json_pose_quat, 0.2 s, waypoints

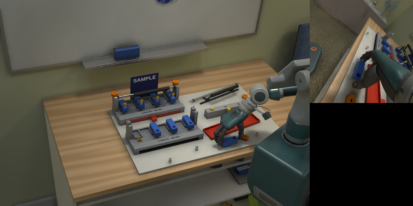R 389 -208 39, 0 0 -100, 42 91 0, 80, tips 15 -1 124, 24 94 126, 6 94 125, -10 40 66, -21 39 60. Camera -320 953 1197, 56 -57 -60, -69 -72 4
{"arm": {"position": [0.389, -0.208, 0.039], "rotation": [0.000, -0.216, -0.976, 0.002], "gripper": 0.080, "thumb": [0.015, -0.001, 0.124], "index": [0.024, 0.094, 0.126], "middle": [0.006, 0.094, 0.125], "ring": [-0.010, 0.040, 0.066], "little": [-0.021, 0.039, 0.060]}}

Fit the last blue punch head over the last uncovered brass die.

{"arm": {"position": [0.389, -0.207, 0.039], "gripper": 0.071, "thumb": [0.015, 0.004, 0.124], "index": [0.024, 0.090, 0.126], "middle": [0.006, 0.089, 0.125], "little": [-0.022, 0.039, 0.059]}}
